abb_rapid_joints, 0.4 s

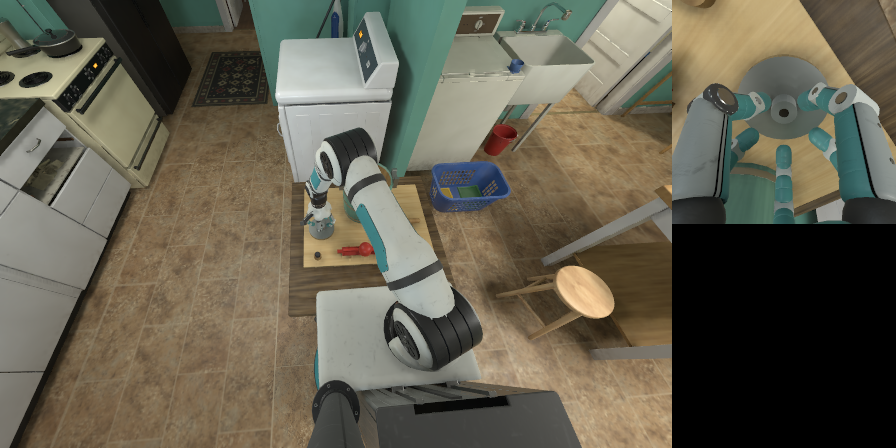R joints -22 67 85 0 27 29, 585 208 82, 0 0 -100, 99 -12 0, 53, tips 0 -34 147, 33 -11 147, 21 28 147, -21 28 147, -34 -11 147. Torso joints 869. Base. Camera 10 183 1039, 50 -4 -86, -8 -100 0
MoveAbsJ [-21.6,67.4,85.1,-0.3,27.2,28.9], vmax, fine, tool0;
g_MoveTo 53.2;
Set_thumb [0.0,-33.8,147.1];
Set_index [33.1,-10.8,146.8];
Set_middle [20.8,28.5,146.7];
Set_ring [-20.6,28.0,147.1];
Set_little [-34.0,-10.8,146.7];
Set_torso [869.2];
Set_base [0.0,0.0,0.0];

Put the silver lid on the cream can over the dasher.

MoveAbsJ [-21.6,72.3,81.5,-0.3,25.9,29.0], vmax, fine, tool0;
g_MoveTo 42.4;
Set_thumb [0.0,-29.7,146.8];
Set_index [29.7,-9.6,146.6];
Set_middle [18.2,25.3,146.5];
Set_ring [-18.1,24.5,146.9];
Set_little [-30.3,-9.9,146.5];
Set_base [0.0,0.1,0.0];
